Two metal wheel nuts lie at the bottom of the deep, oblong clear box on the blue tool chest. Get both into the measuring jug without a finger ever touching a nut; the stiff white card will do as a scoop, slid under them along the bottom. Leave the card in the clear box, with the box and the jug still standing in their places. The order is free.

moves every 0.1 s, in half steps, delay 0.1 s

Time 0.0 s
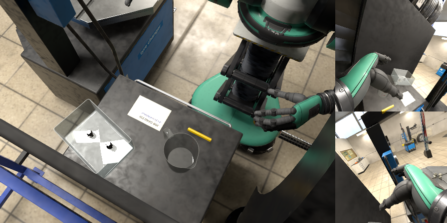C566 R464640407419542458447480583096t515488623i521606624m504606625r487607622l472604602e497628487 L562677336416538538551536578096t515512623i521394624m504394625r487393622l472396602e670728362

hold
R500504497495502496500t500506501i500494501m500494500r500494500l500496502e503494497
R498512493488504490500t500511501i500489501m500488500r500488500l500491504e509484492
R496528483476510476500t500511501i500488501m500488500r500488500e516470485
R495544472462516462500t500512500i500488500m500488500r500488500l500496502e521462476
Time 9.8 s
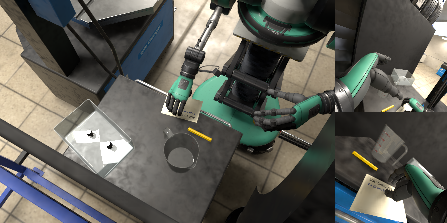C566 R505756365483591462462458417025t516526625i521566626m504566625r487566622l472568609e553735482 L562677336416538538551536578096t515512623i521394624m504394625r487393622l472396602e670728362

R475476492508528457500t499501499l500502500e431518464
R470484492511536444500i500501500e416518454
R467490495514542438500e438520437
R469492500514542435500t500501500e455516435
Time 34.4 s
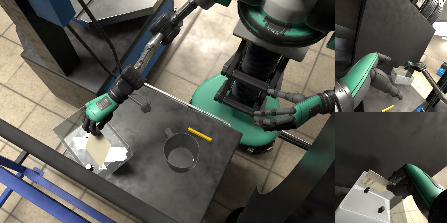C566 R436714330463587467431451446000t515543624i520552625m504553625r489545619l473551609e492720434 L562677336416538538551536578096t515512623i521394624m504394625r487393622l472396602e670728362

R506506505508494491500i499484493
R510514513517490480500t500526487i500482491
R516522521525484468500t500527487i496486493
R525528526530482462500t501529485m501491496
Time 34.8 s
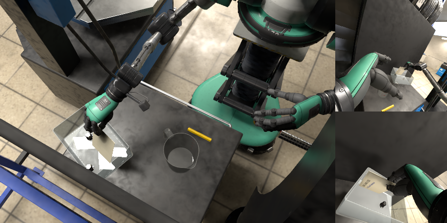C566 R437716332473592473430462439000t515542625i524551625m504554625r489544619l473551609e490719434 L562677336416538538551537578096t515512623i521394624m504394625r487393622l472396602e670728362

R533532526531486461500t503533482i497483491m501490495r500499499
R540526521527492468500t504536479i500477487m501489494
R545518518518496479500t504536479i501475487
R548510518510496488500i500476487
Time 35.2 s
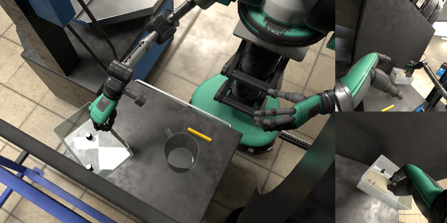C566 R447723338500600492431494428000t515544624i520553625m504553625r489543618l473551609e488716431 L562677336416538538551536578096t515512623i521394624m504394625r487393622l472396602e670728362

R551504517505496494500
R551500517501496498500e502510523
R552498516500496500500
R554498517500494500500
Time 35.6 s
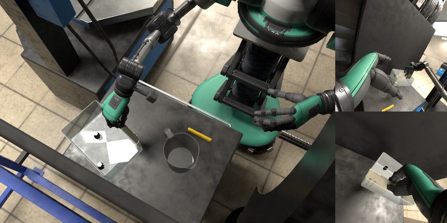C566 R456724341502600493432496426000t515544624i521553625m504553625r489543618l473551609e489718434 L562677336416538538551536578096t515512623i521394624m504394625r487393622l472396602e670728362

R552498519
R551498517501496498500t504536479r500501501
R548498515501496498500
R539500513501496498500
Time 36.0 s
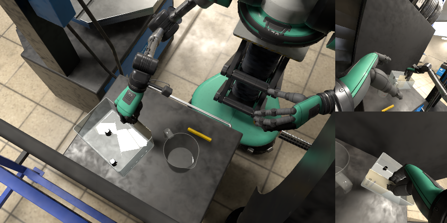C566 R467724344502600494435497424000t515544624i521553625m504553625r489543618l473551609e491720438 L562677336416538538551536578096t515512623i521394624m504394625r487393622l472396602e670728362

R528500508
R511498502501498498500
R498492496
R484486488503498497500
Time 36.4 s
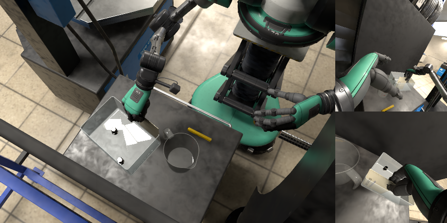C566 R472724346503600494436497423000t515544624i521553625m504553625r489544618l473551609e492722440 L562677336416538538551537578096t515512623i521394624m504394625r487393622l472396602e670728362

R473478482504500495500
R464474472504500495500
R454474461505500494500
R447478452507500492500
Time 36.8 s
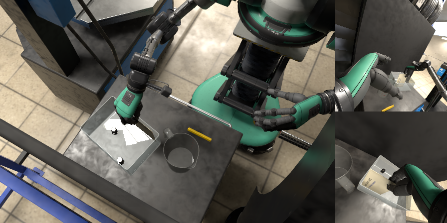C566 R466719341506600497436501423000t515544624i521553625m504553625r489544618l473551609e490718434 L562677336416538538551537578096t515512623i521394624m504394625r487393622l472396602e670728362

R442480442509500492500
R440480438509500492500
R441482439509500492500
R451486453505500494500
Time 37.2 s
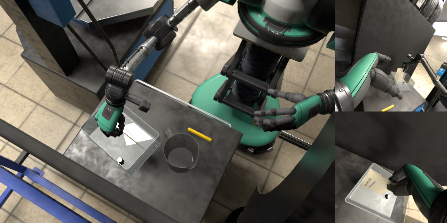C566 R454715329513599504437511423000t515544624i521553625m504553625r489544618l473551609e487707419 L562677336416538538551536578096t515512623i521394624m504394625r487393622l472396602e670728362

R466490469503500497500
R483494483
R492496493
hold
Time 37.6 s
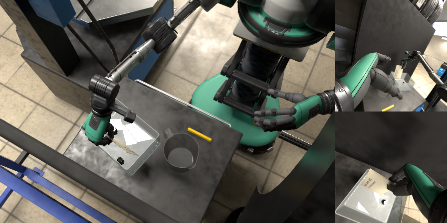C566 R448713323515599507437515423000t515544624i521553625m504553625r489544618l473551609e488697409 L562677336416538538551536578096t515512623i521394624m504394625r487393622l472396602e670728362

hold
R499500502499502502500t505536479m501489494
R495500509497508503500
R488502516496516505500
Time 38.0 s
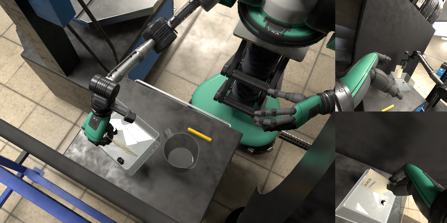C566 R447713324514599505435513425000t515544624i521553625m505553625r489544618l473551609e488698410 L562677336416538538551536578096t515512623i521394624m504394625r487393622l472396602e670728362

R478502531494530510500
R471506543491542516500
R468510546489546519500
R469512542490542518500
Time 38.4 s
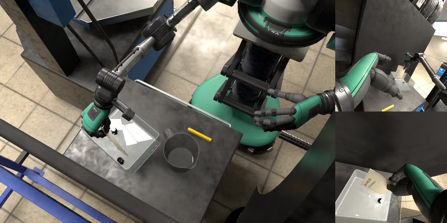C566 R441715331505600496417502444000t515544624i521553625m506553625r489544618l473551609e486705418 L562677336416538538551536578096t515512623i521394624m504394625r487393622l472396602e670728362

R473520532491532513500
R480530517495522509500
R485538505498512506500
R490540497
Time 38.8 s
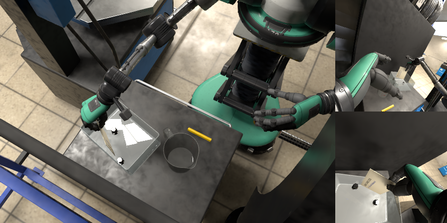C566 R437719335497600491409494459000t515544624i521553625m506553625r489544618l473551609e487709423 L562677336416538538551537578096t515512623i521394624m504394625r487393622l472396602e670728362

R494532495
R498520496
R500508497
R500502500
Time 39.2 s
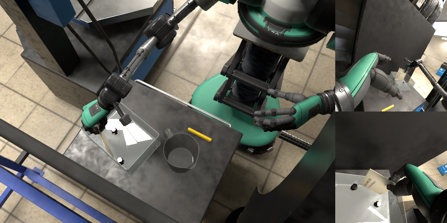C566 R435725334496600491409493460000t515544624i521553625m506553625r489544618l473551609e488711423 L562677336416538538551536578096t515512623i521394624m504394625r487393622l472396602e670728362

R500500500
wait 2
R503498497
R505500494
R513502488500498500500
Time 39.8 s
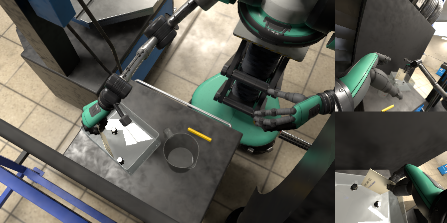C566 R436725334496600491409493460000t515544624i521553625m506553625r489544618l473551609e488711423 L562677336416538538551536578096t515512623i521394624m504394625r487393622l472396602e670728362

R517502483
R520500477500496500500
R520502477500494500500t506536479m499488494r500501501
R519502474501490498500
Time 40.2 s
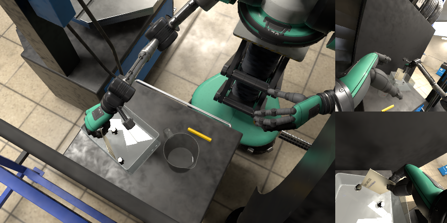C566 R439726330496600491410493458000t515544624i521553625m505553625r489544618l473551609e489711420 L562677336416538538551536578096t515512623i521394624m504394625r487393622l472396602e670728362

R515502473503484497500
R513500472501476496500m502490495
R512500474502470494500
R514498478504466493500
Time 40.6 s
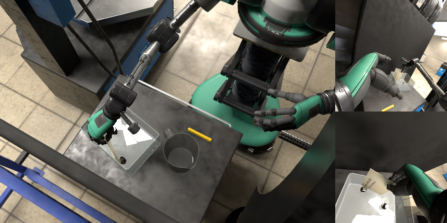C566 R442726325499600492415495448000t515543624i521553625m502553625r489544619l473551609e490710418 L562677336416538538551536578096t515512623i521394624m504394625r487393622l472396602e670728362

R517498483505464491500
R523498498504470493500
R526498512504480495500
R530500526503490497500
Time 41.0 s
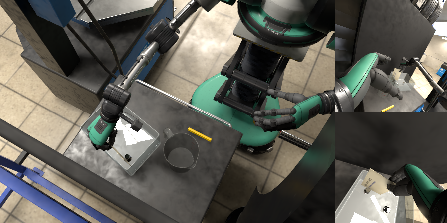C566 R446726323505600497430502428000t515544624i521553625m504553625r489544619l473551609e489708417 L562677336416538538551536578096t515512623i521394624m504394625r487393622l472396602e670728362

R528498532
R522500527501500498500
R514498517e494504516
R503486505500500500500
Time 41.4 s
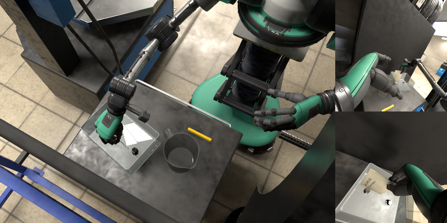C566 R451726328506600498432503426000t515544624i521553625m504553625r489544619l473551609e489711421 L562677336416538538551537578096t515512623i521394624m504394625r487393622l472396602e670728362

R494472500495500503500
R498456511487500510500
R502448531479500519500
R503462552472500523500
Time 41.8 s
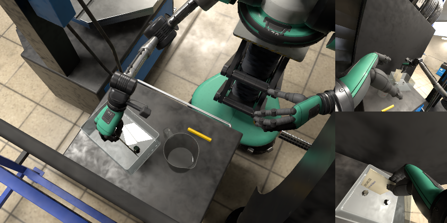C566 R452721329503600494432497426000t515544624i521553625m504553625r489544619l473551609e488711424 L562677335416538538551536578096t515512623i521394624m504394625r487393622l472396602e670728362

R501484567469500526500
R499504578468500528500
R499514581468500528500
R502526578469500526500
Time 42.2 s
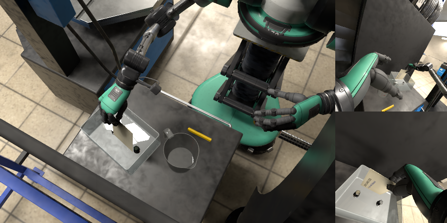C566 R451716341484595473435469430000t515544624i521553625m504553625r489544619l473551609e488719445 L562677336416538538551537578096t515512623i521394624m504394625r487393622l472396602e670728362

R503534571471500525500
R501534557477500520500
R500530540485500514500
R499518520492500506500t505536479i498476487m501489494r500499500
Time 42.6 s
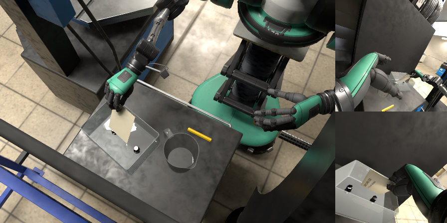C566 R452721355469583454443445439000t515544624i521553625m504553625r489544619l473551609e499725470 L562677336416538538551537578096t515512623i521394624m504394625r487393622l472396602e670728362

hold
hold
hold
R505510504500500503500
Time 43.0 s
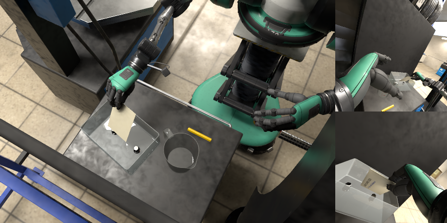C566 R451723357466581451445441441000t515544624i521553625m504553625r489543619l473551609e502726473 L562677336416538538551536578096t515512623i521394624m504394625r487393622l472396602e670728362

R509518508t505533482i498478488m501490495
R508520507502500501500t503526488i498482491m501492496r500501500
R502512501504500498500t503524489
R498506499508500494500
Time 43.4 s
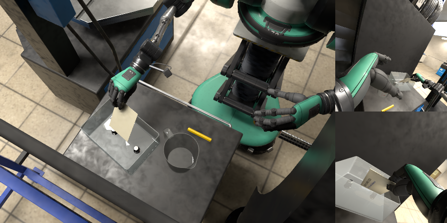C566 R453726358465580452446441440000t516543624i522553625m504553625r489544619l473551609e505727475 L562677336416538538551537578096t515512623i521394624m504394625r487393622l472396602e670728362

R498502499511500491500t503525488i498484492
R498500499508500494500
R500498500
R500498500501500498500t503526488i502480490r499501501
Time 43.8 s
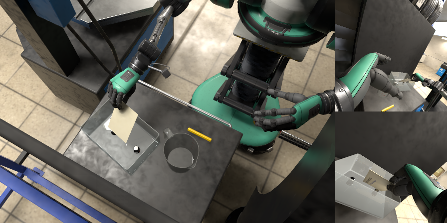C566 R452727358469585457443447437000t515543624i517553624m504553625r489544619l473551609e501725473 L562677336416538538551536578096t515512623i521394624m504394625r487393622l472396602e670728362

Rt503527487i502479489
hold
Rt503528486i500481490
Rt502527487i499483492m500492496r500502501
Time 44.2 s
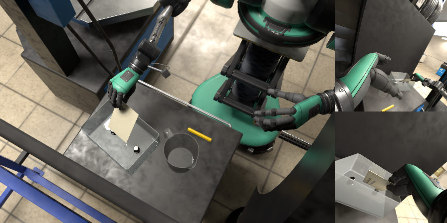C566 R452727358470585457443447437000t516543624i521552624m505553625r488544620l473551609e501725473 L562677336416538538551536578096t515512623i521394624m504394625r487393622l472396602e670728362

hold
R500500500501500498500t502526488i500482491r501500500
R498498499504500495500i502480490m500493497r500499499
R497496497508500494500
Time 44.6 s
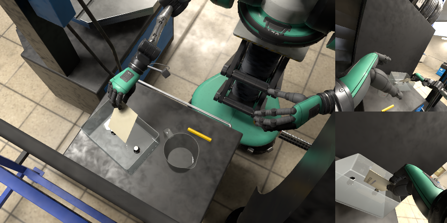C566 R452727358470585457443448437000t515543624i520553625m504553625r489545620l473551609e501725473 L562677336416538538551537578096t515512623i521394624m504394625r487393622l472396602e670728362

R497496495511500491500i499482492
R495496493509500492500
R494498492
R491498492i498485493
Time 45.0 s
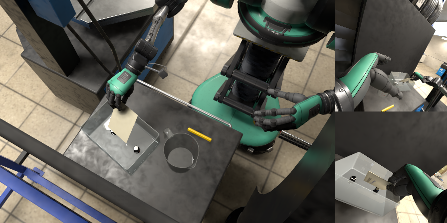C566 R452726357474589462440455434000t516542625i522552625m503553625r488544619l473551609e497723470 L562677336416538538551537578096t515512623i521394624m504394625r487393622l472396602e670728362

R491500489501500498500
R489502488i499483492
R488506487499500502500i502480490m501494497
R489508488495500506500
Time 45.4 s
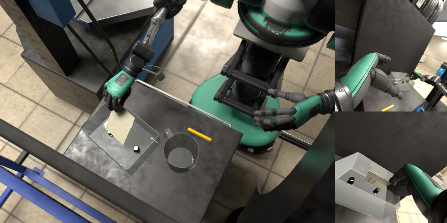C566 R450726354475589463440456433000t515542625i520552625m503553625r488544619l473551609e495722468 L562677336416538538551537578096t515512623i521394624m504394625r487393622l472396602e670728362

R494510489489500509500t502527487i499484492
R495510493487502512500
R497510495483502514500t502530485i499482490m501493496r500499500
R497506495483502514500t502526488i500482491m501494497
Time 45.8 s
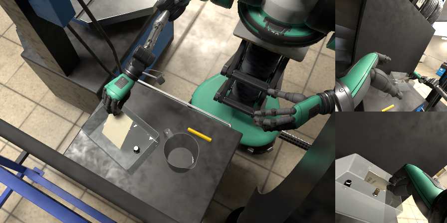C566 R448728352468584456443446438000t515542624i519552625m503553625r488544619l473551609e498725467 L562677336416538538551536578096t515512623i521394624m504394625r487393622l472396602e670728362

R492492491489500509500t502529485i500481490m501493496
R491476489493500505500t501526487i498485493r500503501
R495466496i497486494r500503502
R506466502t501526488i498485493r500502501
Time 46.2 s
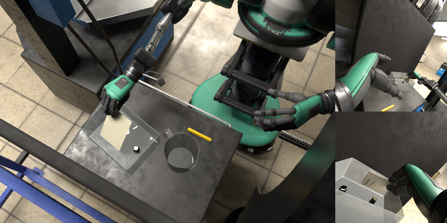C566 R446726350464579450446439442000t515543624i521552625m504554625r488545620l473551609e501728467 L562677336416538538551537578096t515512623i521394624m504394625r487393622l472396602e670728362

R517478499i499483492r500498499
R533492492503500500500i501480490m501493497
R553500485504498498500
R568500479504496495500i499483492m500492496r500502501
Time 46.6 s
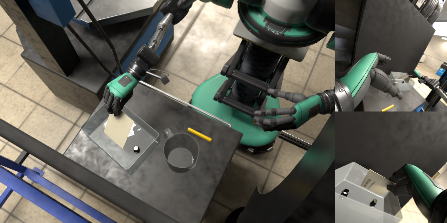C566 R451722350464579451446439442000t515543624i522552625m504554625r488544619l473551609e501728466 L562677336416538538551537578096t515512623i521394624m504394625r487393622l472396602e670728362

R573500476504496495500i497487494m500491495
R569500478t502527487i498484492e514512480
R553500485503498497500t504530485i501479489r501498499e510508485
R535500490t503531484i498481490
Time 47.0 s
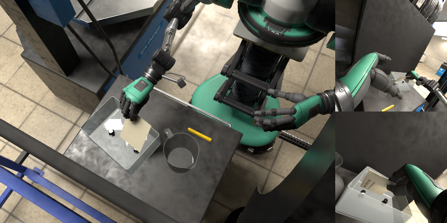C566 R465722345467581452446442439000t515543624i524552625m504554625r488546620l473551609e505731462 L562677336416538538551537578096t515512623i521394624m504394625r487393622l472396602e670728362

R517500496t502527487i496488495r500499500
Rt502526488i497487494m501491496
R500500500i497486493
Rt503525488i498484492r500501500
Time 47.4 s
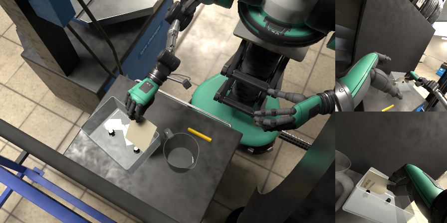C566 R469723344468582453446443439000t515543624i520553625m504554625r488544620l473551609e506732460 L562677336416538538551536578096t515512623i521394624m504394625r487393622l472396602e670728362

R496498502i500481490
R488496505500504497500i502479489
R471494512500508494500t504526487i501480490r500499500
R452490519502510491500i498485493m500490495r500499499
